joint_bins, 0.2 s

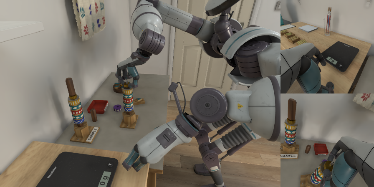R joints 147 4 -102 107 82 -99 140, 623 177 220, 6 7 -100, 78 -63 0, 15, tips 25 33 133, 26 82 136, 9 56 78. L joints 97 114 -70 131 60 -45 96, 544 557 183, 37 -33 -87, -66 -75 1, 36, tips 23 -19 141, 23 -97 143, 8 -54 93. Torso joints 338. Camera 516 908 605, 5 -86 -50, -100 -5 -2

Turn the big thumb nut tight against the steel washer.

126 149 130 147 101 167 63 36 128 127 128 128 129 128 128 128 128 128 128 128 128 128 128 128 77 128 128 128 128 128 128 128 128 128 128
